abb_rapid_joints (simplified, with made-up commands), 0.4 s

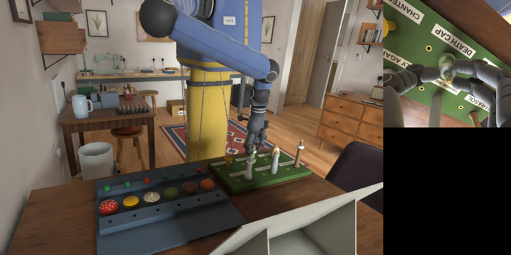R joints 79 35 -112 115 -66 -19 48, 572 -122 835, -1 3 -100, -50 86 3, 17, tips 0 -22 159, 15 18 160, -15 18 160. Torso joints 856. Base. Camera 1310 -721 1293, -86 35 -36, 37 93 3
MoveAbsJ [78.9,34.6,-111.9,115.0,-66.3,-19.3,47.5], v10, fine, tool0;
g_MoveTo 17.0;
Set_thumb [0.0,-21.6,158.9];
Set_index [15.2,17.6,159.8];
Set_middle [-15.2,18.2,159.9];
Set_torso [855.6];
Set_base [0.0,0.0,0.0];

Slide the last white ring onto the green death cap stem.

MoveAbsJ [78.8,34.6,-112.0,114.9,-66.1,-19.5,47.4], v10, fine, tool0;
g_MoveTo 2.0;
Set_thumb [0.0,-19.0,158.0];
Set_index [15.2,14.9,158.1];
Set_middle [-15.2,15.4,158.3];
Set_base [0.0,-0.2,0.0];
